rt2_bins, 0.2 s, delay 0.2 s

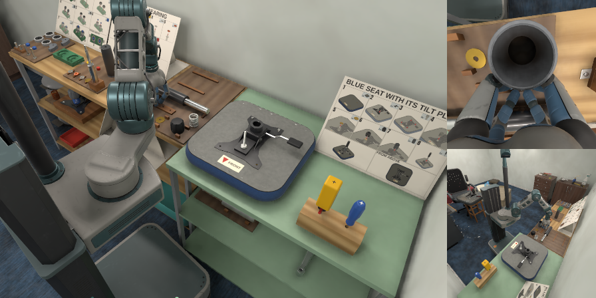R 479 361 35, 0 0 -100, 68 73 0, 16, tips 0 -18 157, 18 0 157, 0 17 157, -18 0 158. Base. Camera -169 -617 921, 52 46 -72, 68 -73 2

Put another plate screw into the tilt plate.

0 128 128 128 128 128 128 246 128 128 128 128 128 128 128 128 128 128 128 128 128 128 128
